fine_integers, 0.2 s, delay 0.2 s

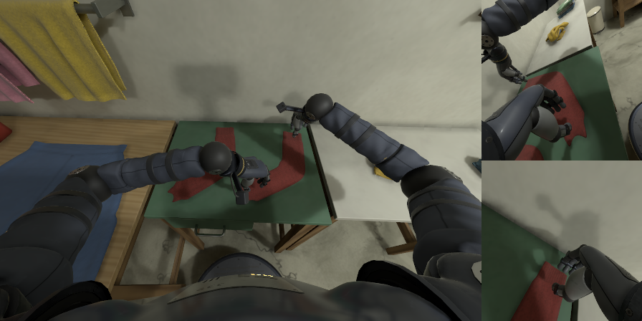R 622 -257 847, 0 0 -100, 98 -20 0, 30, tips 15 25 125, 21 69 125, 4 70 125, -12 70 122, -27 72 110. L 376 -65 846, 0 0 -100, -37 93 0, 32, tips 15 -24 124, 21 -71 125, 4 -70 125, -12 -71 122, -27 -73 110. Base. Head -3 54. Camera 123 -5 1341, 59 -4 -81, -6 -100 0
62210,-25735,84673,-24317,-19873,-17,2972,1462,2479,12456,2097,6949,12510,406,6952,12535,-1239,7022,12179,-2739,7190,10955,37638,-6531,84616,-5851,30860,-57,3185,1472,-2371,12431,2094,-7062,12526,411,-7049,12542,-1240,-7122,12166,-2741,-7303,10950,0,0,0,-599,9415

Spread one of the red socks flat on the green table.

62471,-25480,82168,-24332,-19873,-17,3011,1474,2446,12462,2094,6969,12514,408,6971,12542,-1241,7088,12175,-2733,7250,10948,37585,-6284,82156,-5859,30864,-60,3173,1482,-2346,12433,2090,-7021,12591,415,-7022,12562,-1243,-7116,12169,-2737,-7287,10950,3,0,-3,-570,9389
